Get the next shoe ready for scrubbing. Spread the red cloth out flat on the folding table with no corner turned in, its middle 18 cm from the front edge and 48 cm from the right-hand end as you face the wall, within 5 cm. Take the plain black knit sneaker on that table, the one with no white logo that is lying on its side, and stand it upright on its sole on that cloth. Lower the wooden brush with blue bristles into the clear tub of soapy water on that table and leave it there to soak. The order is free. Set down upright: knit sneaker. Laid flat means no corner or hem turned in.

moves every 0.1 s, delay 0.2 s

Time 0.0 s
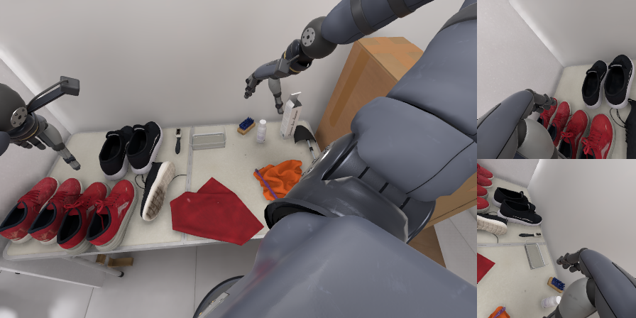C552 R517594376500600500424500565096t515488623i521606624m504606625r487607622l472604602e576493317 L395594329500600500576500435096t515512623i521394624m504394625r487393622l472396602e393575240

hold
Rt500499499i500502499
Rt500492497i500509496m500505498r500503499
Rt499485492i500518490m500514492r500509495l499505497
Rt500480487i500521486m500516489r500516490l499511492
Rt500483487i500517488m500515488r500517488l498518484
Ri500510490m500509492l499514487
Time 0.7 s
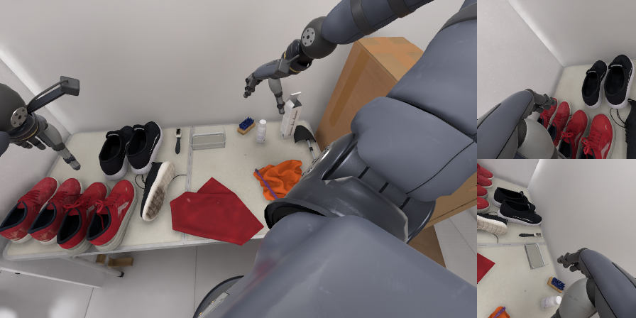C552 R517594376500600500424500565096t515478619i521615620m504615621r487612619l471607601e576493317 L395594329500600500576500435096t515512623i521394624m504394625r487393622l472396602e393575240

Rt500494494i500505494m500508493r500507494
Rt500498497r500506495l499504495
Rr500504496l499503496
hold
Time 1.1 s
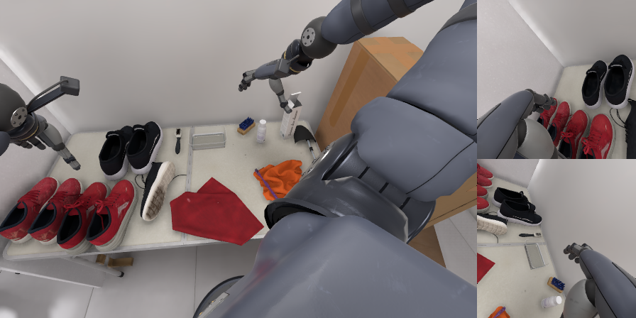C552 R517594376500600500424500565096t515464607i521629608m504628610r487627608l470623587e576493317 L395594329500600500576500435096t515512623i521394624m504394625r487393622l472396602e393575240

R499498503501501502500
R497496507502502505500
R496494512503504508500
R496491518504505510500
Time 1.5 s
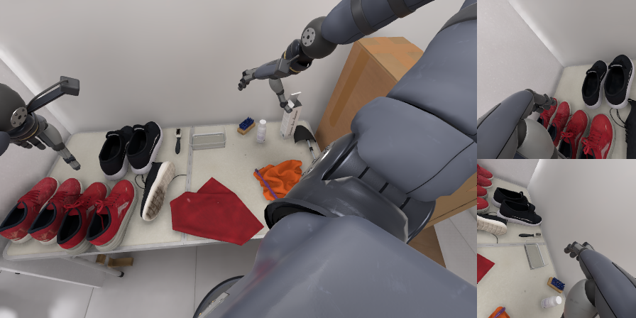C552 R516593377497600501425497566096t515464606i521630607m504630608r487631605l470624585e578494317 L395594329500600500576500435096t515512623i521394624m504394625r487393622l472396602e393575240

R495489523506507512500
R496487528507509514500
R498486532508511516500
R501486536508514516500e519526505
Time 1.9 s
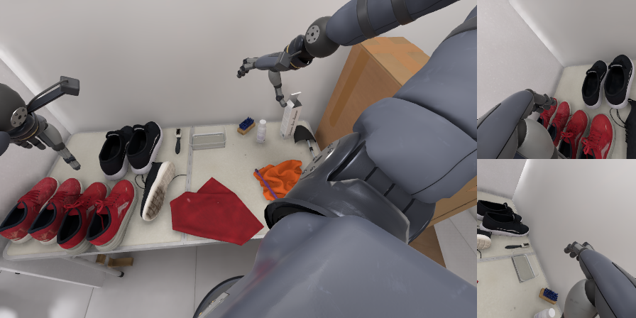C552 R514589385483598509432482571096t515464606i521630607m504630608r487631604l470624585e584501318 L395594329500600500576500435096t515512623i521394624m504394625r487393622l472396602e393575240

R505488539507516516500
R510491544507519516500
R512496543504520514500e516540511
R511502539501520512500e512541513
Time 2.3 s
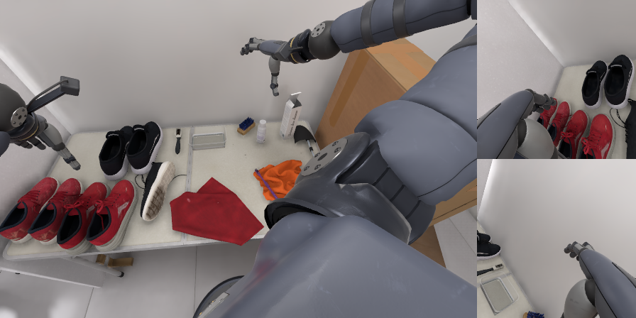C552 R514583402464590525455460580096t515464606i521630607m504630608r487631604l470624585e592514321 L395594329500600500576500435096t515512623i521394624m504394625r487393622l472396602e393575240

R509510535498520509500e507541516
R506517530494518507500e502540518
R500524525490516505500e496539521
R491532519485515504500e490542525
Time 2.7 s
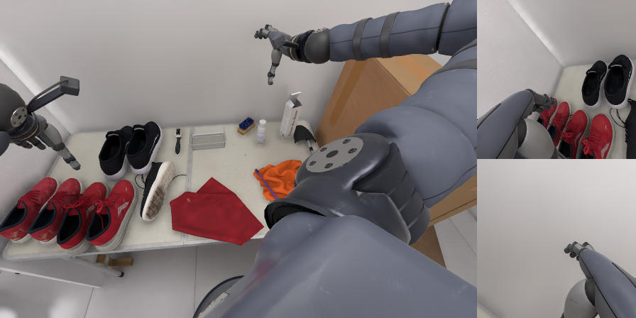C552 R519587419459584535489457590096t515464606i521630607m504630608r487631604l470624585e595531327 L395594329500600500576500435096t515512623i521394624m504394625r487393622l472396602e393575240

R480543512480516501500e481542531
R472548504477516499500e471536535
R470548497479517497500
R472544493483519494500
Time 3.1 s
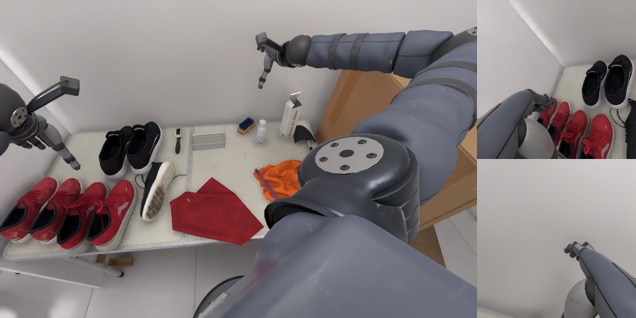C552 R513601425462589523509479597096t515464606i521630607m504630608r487631604l470624585e587548340 L395594329500600500576500435096t515512623i521394624m504394625r487393622l472396602e393575240

R475537490486519493500
R477529488489518492500
R479523487491516491500e462515520
R480517486493514491500e464509517
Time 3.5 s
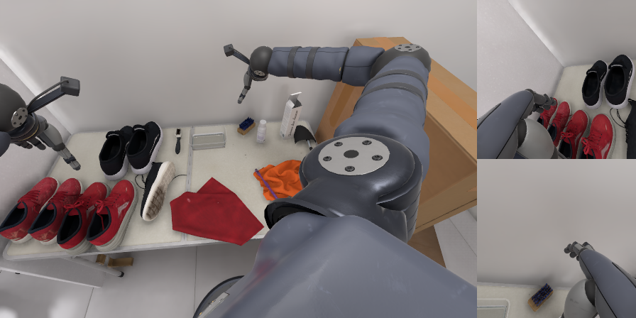C552 R501620420475596508538502593096t515464606i521630607m504630608r487631604l470624585e572558351 L395594329500600500576500435096t515512623i521394624m504394625r487393622l472396602e393575240

R482511486495513491500
R485508486497511492500
R487505488498509493500
R490502491499507494500
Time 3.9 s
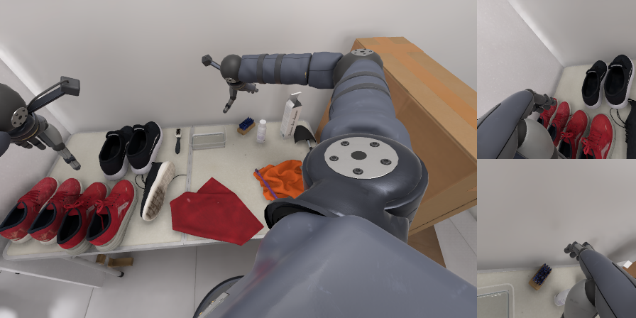C552 R494626414488599504555504583096t515464606i521630607m504630608r487631604l470624585e558562357 L395594329500600500576500435096t515512623i521394624m504394625r487393622l472396602e393575240

R492501493499505495500
R495500495500503497500
R497500496500501498500
R499500498
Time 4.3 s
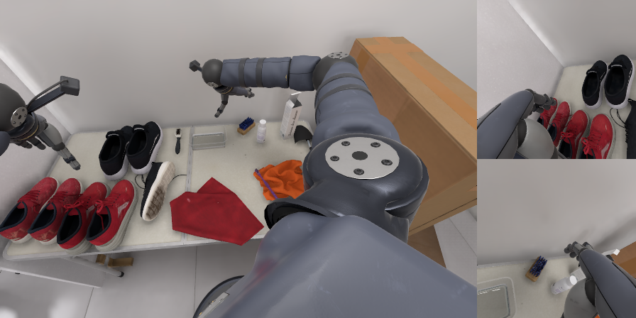C552 R491627411495600503562501579096t515464606i521630607m504630608r487631604l470624585e551564359 L395594329500600500576500435096t515512623i521394624m504394625r487393622l472396602e393575240

hold
hold
hold
R500503500e500500501 L500503500e500503500
R500510500e500507501 L500509499e500510500
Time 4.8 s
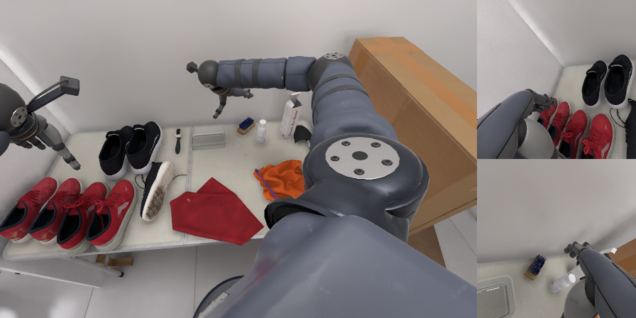C552 R490627411496600503562500578096t515464606i521630607m504630608r487631604l470624585e550564359 L395594329500600500576500435096t515512623i521394624m504394625r487393622l472396602e393575240

R500517500e500517500 L500517499e500518500
R500524500e500522500 L500524500e500523499
R500528500e499524500 L500529501e500526499
R500526500e499524500 L500527500e500525499
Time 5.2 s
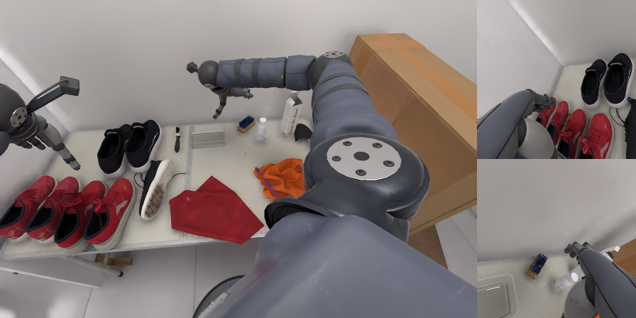C552 R490627411496600503562500579096t515464606i521630607m504630608r487631604l470624585e550565359 L395594329500600500576500435096t515512623i521394624m504394625r487393622l472396602e393577240

R500523500e500523500 L500523499e500523500
R500522500e500523500 L500522499e500522500
R500520500e500522500 L500521500e500521500
R500520500e500521500 L500520500e500521500
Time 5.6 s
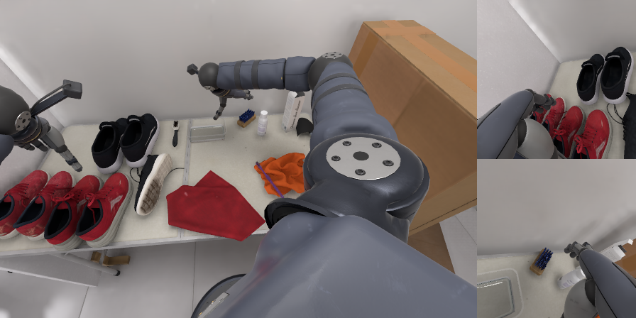C552 R490629411496600503562500578096t515464606i521630607m504630608r487631604l470624585e550565359 L395595329500600500576500435096t515512623i521394624m504394625r487393622l472396602e393577240

R500517500e501520500 L500517500e500519501
R500511499e501515500 L500511500e500514501
hold
hold
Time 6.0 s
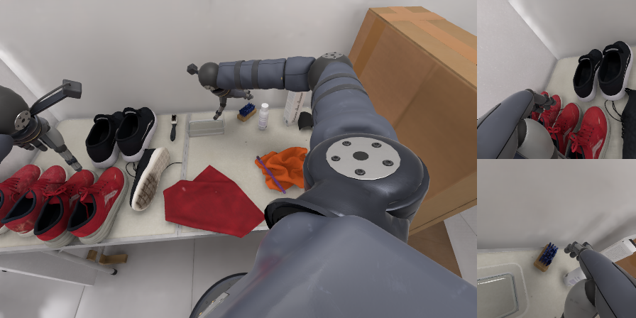C552 R490628411496600503562500579096t515464606i521630607m504630608r487631604l470624585e550564359 L395595329500600500576500435096t515512623i521394624m504394625r487393622l472396602e393576240

hold
hold
hold
R509508519500504500500t500504504i500497502m500498502r500495504l501498503
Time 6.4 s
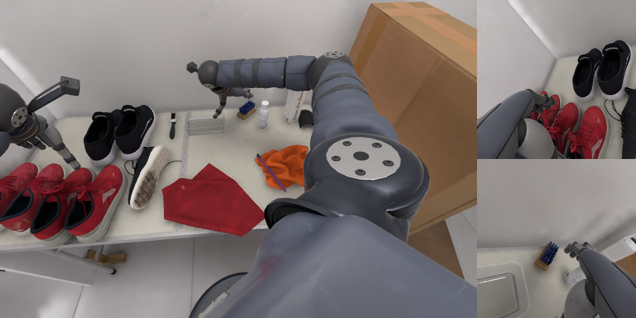C552 R490627411496600503562500579096t515464606i521630607m504630608r487631604l470624585e550563359 L395594329500600500576500435096t515512623i521394624m504394625r487393622l472396602e393575240

R518514537500508500500t500505504m500499501r500494505l501497504
R522518546500510500500t500503503i500497503m500497503r500497502 L500500500
R521520544500509500500t500507506i500492507m500492507r500493506l502493507
R518525535501507500500t500510508i500489509m500489510r500489509l501489510
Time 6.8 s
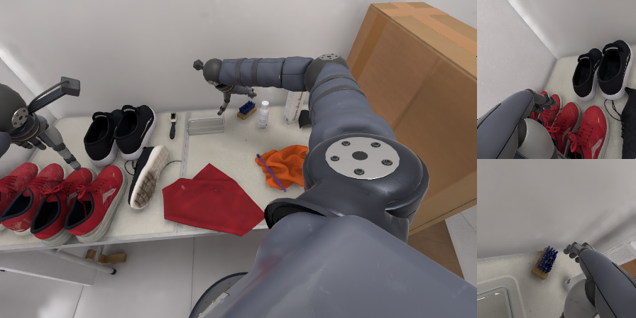C552 R496632423496600503569500572096t515467610i521627609m504629609r487626608l471621588e546566359 L395594329500600500576500435096t515512623i521394624m504394625r487393622l472396602e393575240

R515527524501504500500t500510507i500487509m500488509l501495505
R509519512t500507504i500494504r500495504l500495504
R504507505t500505502i500494503m500494503r500496502
Rt500504502i500497502m500496502
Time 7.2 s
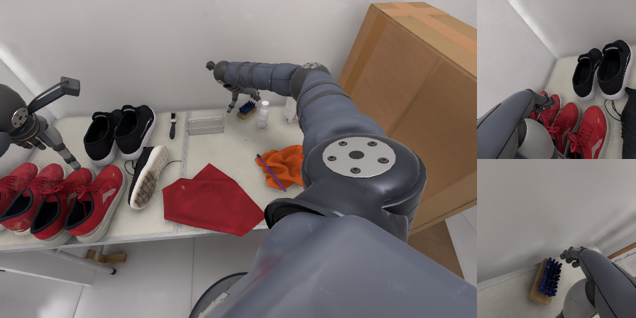C552 R503642434496600503574500568096t515478618i521614619m504615620r487616617l472611597e540570359 L395594329500600500576500435096t515512623i521394624m504394625r487393622l472396602e393575240

Rm500498501
R499500499t500508502i500491504m500494502
Rt500498499i500499500m500500501
R506502504500501500500t500501500i501500500m500501500r500498501l500499501
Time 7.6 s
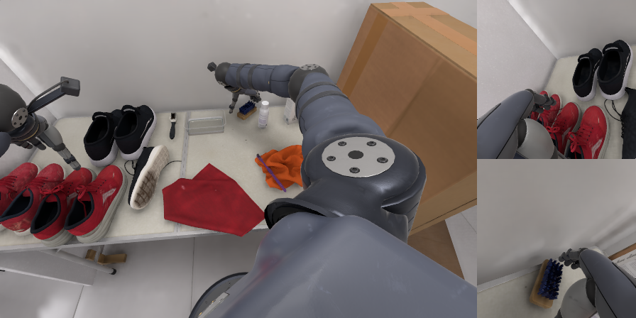C552 R503642434497600504574500568096t515483620i521610621m504612622r487613618l472610598e540570359 L395594329500600500576500435096t515512623i521394624m504394625r487393622l472396602e393575240

R516504512500503500500t500503502i500501500m500501500
R519509514500503500500t500501501i500501500
R512516509500502500500t500502501i500499500m500497501
R505522503t500498500i500501500m500499501e491507499
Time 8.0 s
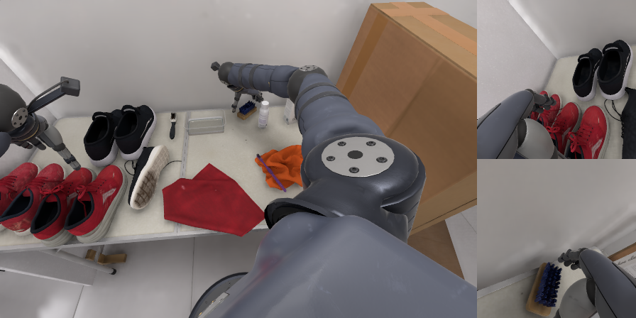C552 R509645439497600504576500565096t515485621i521609622m504611623r488611619l472609599e539572359 L395594329500600500576500435096t515512623i521394624m504394625r487393622l472396602e393575240

R500525500t500498500
R500519500m500501500
hold
hold
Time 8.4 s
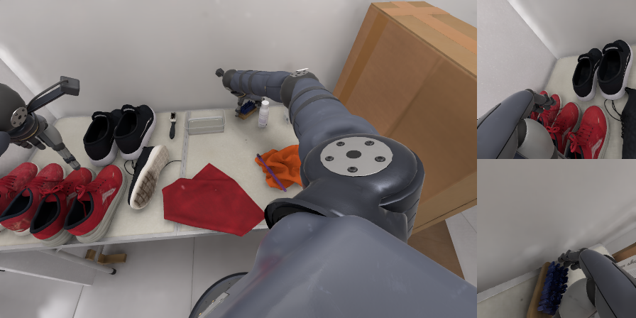C552 R509653439497600504576500565096t515483621i521610622m504610623r488611619l472609599e535575359 L395594329500600500576500435096t515512623i521394624m504394625r487393622l472396602e393575240

hold
hold
R500500500t500505502i500494503m500495502r500497502l500493504
Rt500514503i500487503m500487502r500489503l500488507
Ri500487503r500489502
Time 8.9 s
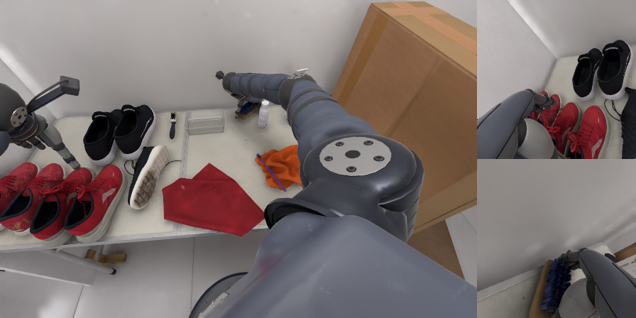C552 R509653439497600504576500565096t515484621i521609623m504610624r488611619l472607600e535575359 L395594329500600500576500435096t515512623i521394624m504394625r487393622l472396602e393575240

Rt500505501i500496501m500502500r500495501l500499501
Rt500504502i500503500m500504500
Rt500512503i500498501m500501500
Rt501517503i499492502m500496500
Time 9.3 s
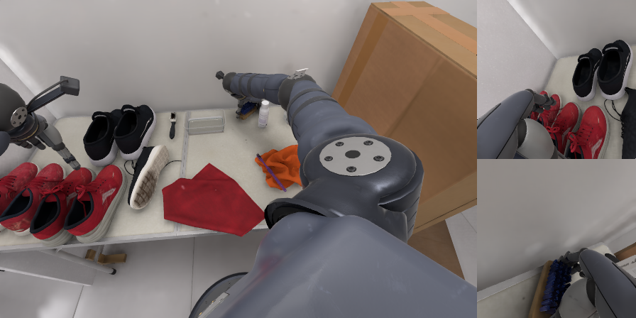C552 R509653439497600504576500565096t515491624i521604624m504606625r488603622l472601604e535575359 L395594329500600500576500435096t515512623i521394624m504394625r487393622l472396602e393575240

Rt501515502
Rt501520503i499483504m500489501r500493500l501495502
hold
Rt500520503l500496502
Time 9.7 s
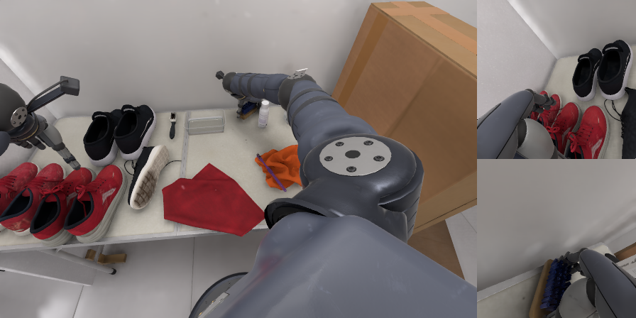C552 R509653439497600504576500565095t515494624i521604624m504604625r488601622l472600604e535575359 L395594329500600500576500435096t515512623i521394624m504394625r487393622l472396602e393575240

R499499499
R499488498
R498475496
R494468493
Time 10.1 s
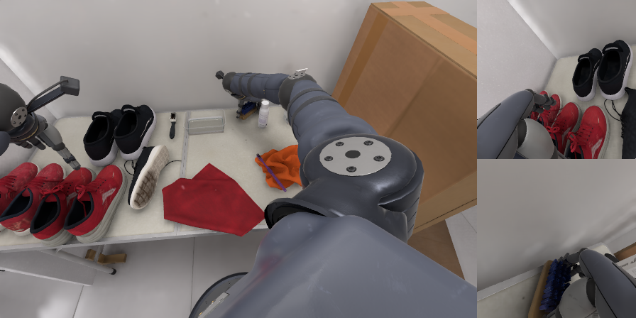C552 R509652438497600504576500565095t515492624i521602625m503602625r488596622l472597606e536574359 L395594329500600500576500435096t515512623i521394624m504394625r487393622l472396602e393575240

R487467489
R481468486
R478471484
R485481489
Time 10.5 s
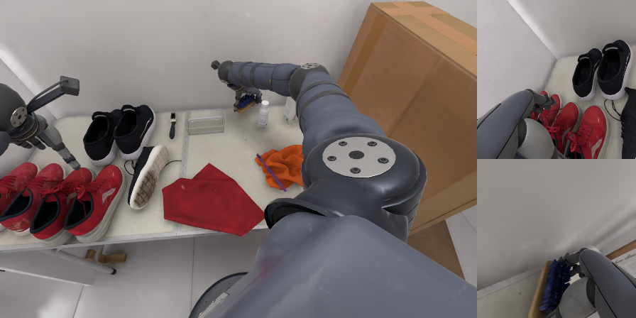C552 R503636434497600504576500565095t514492624i521602625m503602625r488596622l472596606e541569360 L395594329500600500576500435096t515512623i521394624m504394625r487393622l472396602e393575240

hold
R500499500
hold
hold
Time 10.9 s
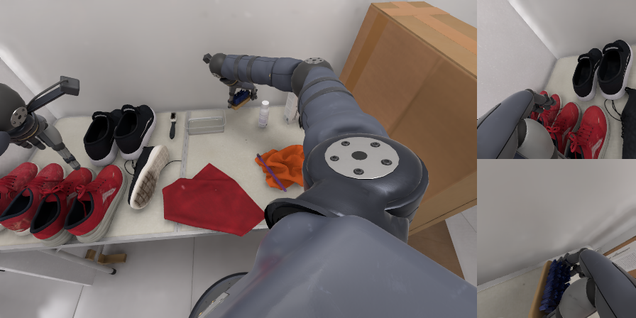C552 R500633432497600504576500565095t514492624i521602625m503602625r488596622l472596606e541567360 L395594329500600500576500435096t515512623i521394624m504394625r487393622l472396602e393575240

hold
R497499497500493500500 L513503495500508501500t500497501i500501500m500501500r500502500l500501501
R494499495500487499500 L526507492500515502500t500491502i500504501m500502500r500505500l500503502
R493498494500484498500e510494500 L531508490501518503500t500497501i500501501
R492498495499483498500 L531508490501519503500t500488502i500507502m500506500r500505500l500503502
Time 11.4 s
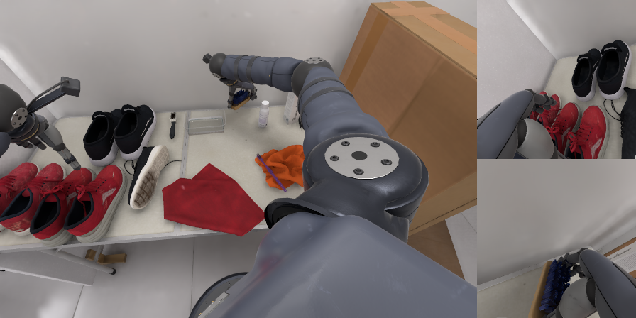C552 R499633431497600503572500570095t514492624i521602625m503602625r488596622l472596606e543567360 L399595328499600500571501430096t515511624i521395624m504394625r487394622l472396603e393577238

R492498495499483499500 L531508490500519503500t500500499i500504501m500503500
R493499495499483499500 L530509490500518503500t500497501i500502501m500500501r500503500l500503501
R493498495500483499500 L531508491500518503500t500488501i500504500m500502500r500503500l500503501
R493498494500483499500 L531509490500518502500t500498500i500497499m500505500r500504500l500501501
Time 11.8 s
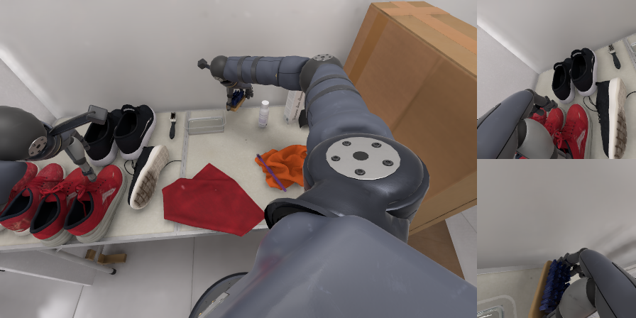C552 R496633429499600502553499585095t514492624i521602625m503602625r488596622l472596606e548565359 L412598324494600502549504413086t515502625i521404627m504399625r488400622l472400605e392581234

R493498494500483498500 L530508490500518502500t500501499i500500499m500504500l500502501e498504493
R492498495499484498500 L530508490500519503500t500505498i500499499m500505500r500504500l501504502
R492498495499484499500 L530508491500519503500t500501499i500501499m500505500r500503500l501500500
R492499495500483499500 L531509491500518502500t500498499i500502499r500505500l500504502
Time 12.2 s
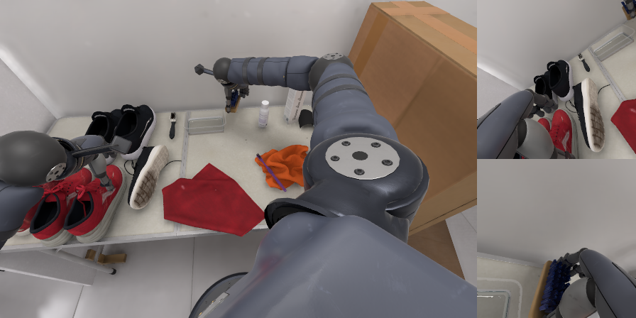C552 R493632427501600502529498596095t514492624i521602625m503602625r488596622l472596606e551564359 L424602320491599504524506403083t515500625i521403626m504402626r488404622l472403606e391584232

R493499494500483499500i499486502m501493500 L530508491501518502500t500496500i500503500m500505500
R493498494499483499500 L530508490501518503500t500495500i500504500m500505500r500505500l500502501
R492498495499484499500 L530508490500518503500i500505500m500505500l500504501
R492498495500484498500 L531508491500519502500t500495500m500505500r500504500l500504501
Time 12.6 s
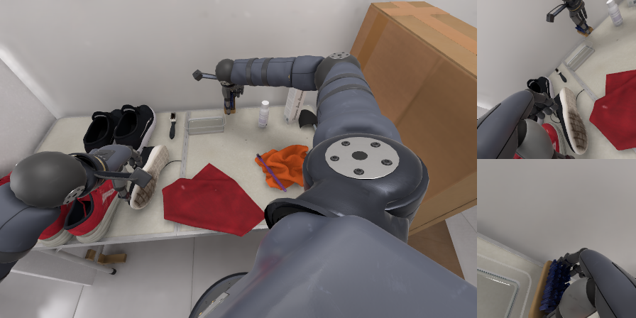C552 R490632424502600501505499600095t514492624i521602625m504602625r488596622l472596606e555563358 L437605316488599508497508400076t515498624i521406626m504408626r488409621l472407608e392586230

R492499495500483498500 L530509492501518502500i500504500m500504500l500504501
R492499495500483499500 L529510493501518502500t500496500i500505500m500504500r500504500l500504501
R491500496501483499500 L528511496501517502500i500505500
R490500496501482499500 L528512498501517502500t500496500i500505500m500503500r500504500l500504500
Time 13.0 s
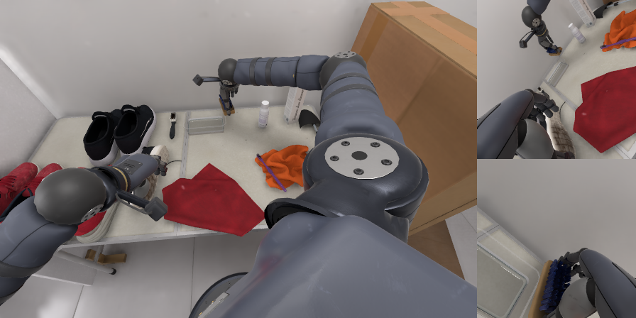C552 R486631422505600501480500598095t515492624i521601625m504602625r488596622l472596606e557562357 L450609312487598512470508405066t515493624i521411625m504414626r488413621l472411609e394588231

R490501496501482499500e500496501 L527513500501517501500i500501500m500501500r500502500
R490501497502482499500 L526514501501517501500t500489499i500505500m500504499r500503500l500503500
R490501497502482499500 L526514501502516501500t500499500i500501500m500501500e506502507
R490502496502481499500 L526514501502516501500t500491499i500506499m500504499r500503500l500503500
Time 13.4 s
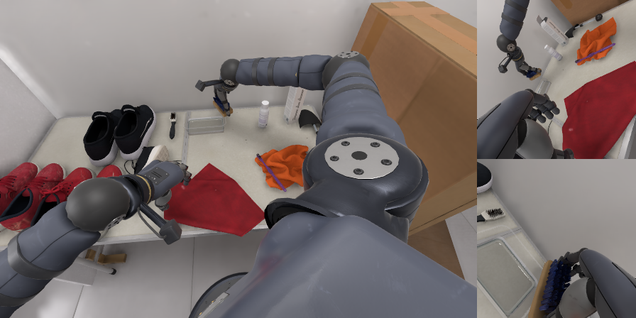C552 R482632421506600504455499590095t515492624i521601625m504602625r488596622l472596606e557561357 L462614312488598517447508416058t515489624i521416625m504417626r488417622l472416609e396590234

R489502497502481499500 L525515502502516500500t499501500i500503500m500503500
R489502497502482499500 L525515502502516500500t500494500i500503500m500501500r500504500l500503500
R489502497502482499500 L525514502502516501500t500501500i500502500m500502500
R490502496502481499500 L526514502501517501500t500496500i500503500m500501500r500504500l500503500
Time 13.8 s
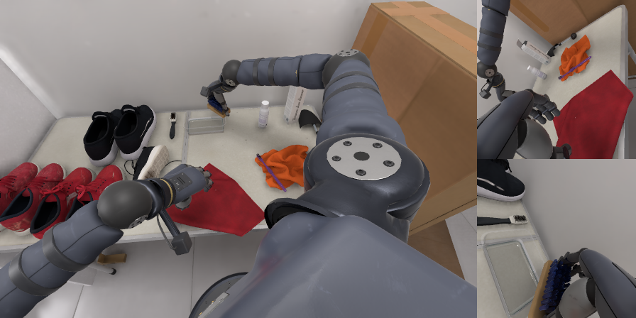C552 R478633420506599509433497574095t515492624i521601625m504602625r488596622l472596606e556562357 L473621313491597522428509431047t515483624i521421625m504421625r488420622l472419609e399591237

R490502496502481498500 L526514502501517501500t501489498i500507499m500504499
R490501497502482498500 L525514502502516501500t500498500i500504500m500504500r500503500l500503500
R489501497502482499500 L525514501502516501500m500504501
R489501497502481499500 L525514501502516501500t499500500i500501500m500500501r500503500l500504500
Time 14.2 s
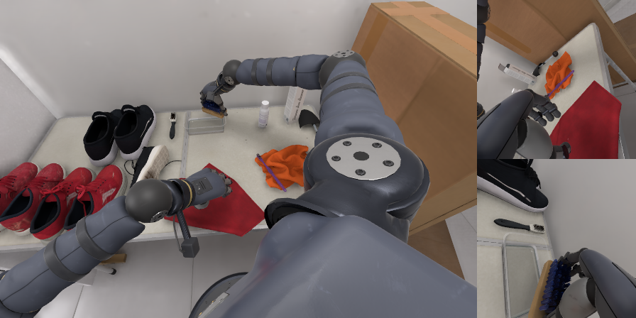C552 R473634418505599514413497550095t515492624i521601625m504602625r488596622l472596606e554562358 L486628314496596526412509454035t516475623i521427625m504424624r488424622l472422609e404591243

R490502496502481499500 L526514502502516501500t500489498i500505499m500501499l500503500
R490502496502481499500 L526515502502516501500t500501500i500499500m500501499r500503500l500504500
R490502497502481498500 L525514502502517501500t500496500i500503500m500504500e522510511
R490502497502481498500 L525514502501517501500t500503502i500500501m500502501r500503500l500503500e524514509
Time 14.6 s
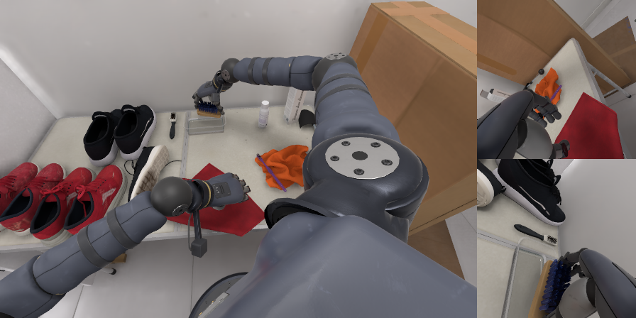C552 R469634417502599517404498528095t515492624i521601625m504602625r488596622l472596606e551565359 L496633315500596529404508473030t515472623i521430624m504425625r488427622l472426609e411592249

R490502497502482499500 L526514502501516500500i500503501m500504501r500503500
R491502497502483499500 L524513502502515501500t500501500i500499500m499500500e524508510
R494501498501489499500 L515508502502510501500t501491498i500505499m500503499e516507505
Lt500501500i500501500m500503500
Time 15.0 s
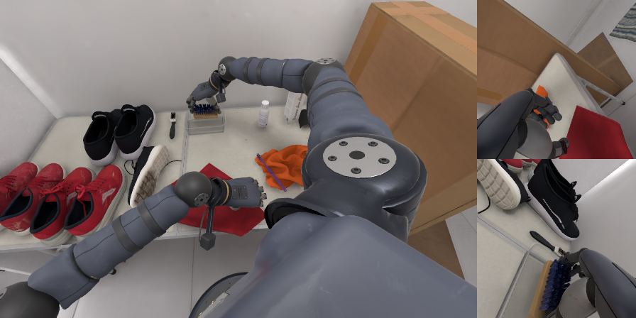C552 R464635416499598520400499498095t515492624i521601625m504602625r488596622l472596606e545568359 L508640316506595531400507500030t515474624i521430625m504429625r488431622l472429609e421596253

hold
L500499499t499505501
R500501500
R500510500
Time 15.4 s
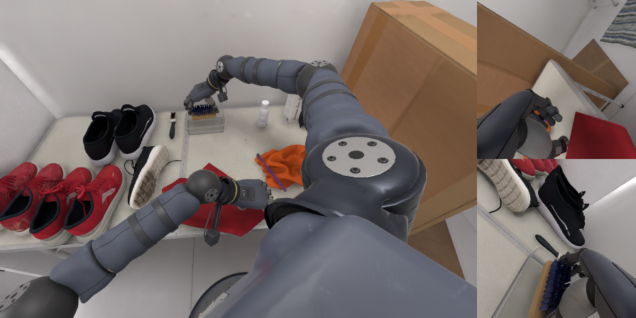C552 R463635416499598520400500495095t515492624i521601625m504602625r488596622l472596606e544568359 L509640317507595531400506503028t515474624i521432625m504432625r488431622l472429609e423597253

R500521499500499500500
R500526498e493509499
R500525498
R500518499501500500500
